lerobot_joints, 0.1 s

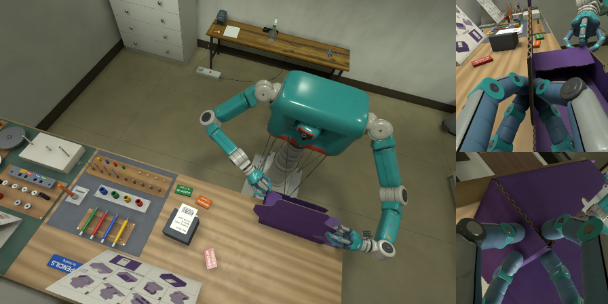R joints 32 50 -35 119 80 -42 -23, 443 -98 66, 30 84 -44, 15 42 90, 25, tips 0 -18 120, 21 0 120, 0 20 121, -21 0 120. L joints 45 42 -25 70 -41 70 -135, 554 177 146, 6 -100 -1, -80 -5 60, 0, tips 0 7 122, 8 0 122, 0 -7 123, -8 0 123. Torso joints 363. Base. Camera 920 -202 1077, -51 -12 -85, -36 93 8
{"right_j1.pos": 31.6, "right_j2.pos": 50.4, "right_j3.pos": -35.2, "right_j4.pos": 118.7, "right_j5.pos": 80.2, "right_j6.pos": -42.1, "right_j7.pos": -23.0, "right_grip.pos": 20, "right_thumb_x.pos": 0.0, "right_thumb_y.pos": -17.9, "right_thumb_z.pos": 119.6, "right_index_x.pos": 20.6, "right_index_y.pos": 0.0, "right_index_z.pos": 120.5, "right_middle_x.pos": 0.0, "right_middle_y.pos": 20.2, "right_middle_z.pos": 120.7, "right_ring_x.pos": -21.2, "right_ring_y.pos": 0.0, "right_ring_z.pos": 119.7, "left_j1.pos": 44.7, "left_j2.pos": 42.1, "left_j3.pos": -25.0, "left_j4.pos": 70.2, "left_j5.pos": -41.3, "left_j6.pos": 70.3, "left_j7.pos": -135.1, "left_grip.pos": 0, "left_thumb_x.pos": 0.0, "left_thumb_y.pos": 6.7, "left_thumb_z.pos": 121.8, "left_index_x.pos": 8.1, "left_index_y.pos": 0.0, "left_index_z.pos": 122.0, "left_middle_x.pos": 0.0, "left_middle_y.pos": -6.9, "left_middle_z.pos": 122.9, "left_ring_x.pos": -7.5, "left_ring_y.pos": 0.0, "left_ring_z.pos": 122.8, "t1.pos": 362.6, "forward.pos": 0.0, "left.pos": 0.0, "turn_left.pos": 0.0}

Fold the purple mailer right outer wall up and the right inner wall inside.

{"right_j1.pos": 31.8, "right_j2.pos": 49.8, "right_j3.pos": -35.5, "right_j4.pos": 118.2, "right_j5.pos": 79.9, "right_j6.pos": -41.9, "right_j7.pos": -22.7, "right_grip.pos": 37, "right_thumb_x.pos": 0.0, "right_thumb_y.pos": -31.2, "right_thumb_z.pos": 122.9, "right_index_x.pos": 30.7, "right_index_y.pos": 0.0, "right_index_z.pos": 123.0, "right_middle_x.pos": 0.0, "right_middle_y.pos": 30.9, "right_middle_z.pos": 123.2, "right_ring_x.pos": -31.6, "right_ring_y.pos": 0.0, "right_ring_z.pos": 123.2, "left_j1.pos": 44.9, "left_j2.pos": 41.9, "left_j3.pos": -25.4, "left_j4.pos": 70.2, "left_j5.pos": -41.4, "left_j6.pos": 70.4, "left_j7.pos": -134.8, "left_grip.pos": 0, "left_thumb_x.pos": -1.0, "left_thumb_y.pos": -11.4, "left_thumb_z.pos": 109.0, "left_index_x.pos": -13.9, "left_index_y.pos": -3.0, "left_index_z.pos": 107.0, "left_middle_x.pos": -3.0, "left_middle_y.pos": 24.1, "left_middle_z.pos": 96.9, "left_ring_x.pos": 24.2, "left_ring_y.pos": -2.0, "left_ring_z.pos": 95.0, "t1.pos": 362.4, "forward.pos": 0.0, "left.pos": 0.0, "turn_left.pos": 0.0}
